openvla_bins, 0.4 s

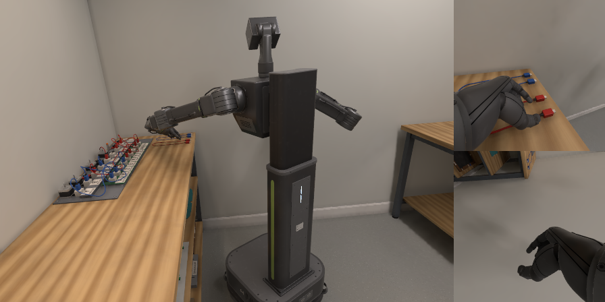R 428 -266 1722, 19 37 91, -95 -17 26, 17, tips 13 19 104, 13 60 105, 5 36 62, -8 34 55, -18 33 50. L -287 -84 1628, 73 61 29, 8 35 -93, 14, tips 12 -20 104, 12 -58 105, 5 -37 62, -9 -34 55, -18 -33 50. Base. Camera 526, -6 -93 -36

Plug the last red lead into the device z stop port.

128 128 128 128 128 128 51 128 128 128 128 128 128 128 128 128 128 128 128 128 128 128 150 146 135 127 133 128 47 128 128 128 128 128 128 128 128 128 128 128 128 128 128 128 128 128 128
